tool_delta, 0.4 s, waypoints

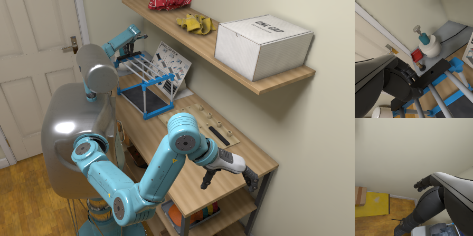R 149 568 448, 9 100 0, 100 -9 -2, 96, tips 15 -12 123, 21 106 124, 4 106 125. L -295 833 1740, 1 100 0, 62 0 -78, 19, tips 15 -30 124, 21 -63 126, 4 -64 125. Base. Camera 1122, 2 62 78, 100 -4 0

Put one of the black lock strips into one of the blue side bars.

R500500500500500499500 L500500500502500499505t500501500i500497500m500497500 B499500500
